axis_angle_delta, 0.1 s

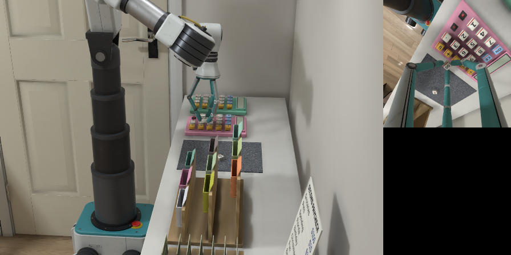R 351 -35 70, -4 -14 -99, 99 15 -6, 22, tips 0 -17 199, 15 9 199, -16 10 200. Base. Camera 465 -1842 853, -8 91 -41, 100 9 0

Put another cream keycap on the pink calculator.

position: -3.6 5.9 -0.6; rotation: 0.02 -0.10 0.99 4.5; gripper: 0.8; thumb: 0.0 0.3 -0.1; index: -0.2 -0.1 0.0; middle: 0.3 -0.3 -0.1
base: 0.0 0.0 0.0
